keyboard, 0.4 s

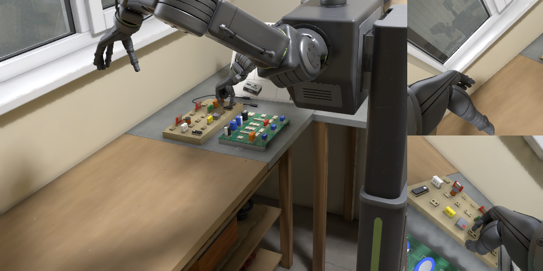R 20 712 1684, 1 100 0, -85 1 52, 12, tips 12 22 104, 13 56 105, 6 36 64, -8 34 55, -18 33 48. L -239 380 1190, 0 100 0, 86 0 -51, 81, tips 13 10 103, 18 -89 104, 3 -90 105, -11 -90 102, -24 -88 86. Base. Camera 796, -4 44 90, 100 9 0

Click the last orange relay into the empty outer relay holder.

R> a25 f1 w67 q1 little 0 0 2
